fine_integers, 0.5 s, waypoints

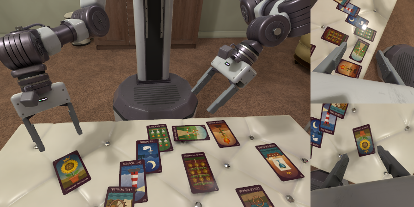R 602 -325 80, 36 20 -91, 50 -87 0, 82. L 551 67 136, 10 -60 -79, -99 -17 0, 84. Camera 941 -122 440, -78 10 -61, 13 99 1
60167,-32521,8029,-28757,-7631,-6140,8196,55053,6734,13596,20139,-16942,6893,8367

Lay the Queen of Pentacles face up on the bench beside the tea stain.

58947,-32574,9629,-29064,-7723,-5218,8196,55000,6667,13635,20228,-16872,6931,8366
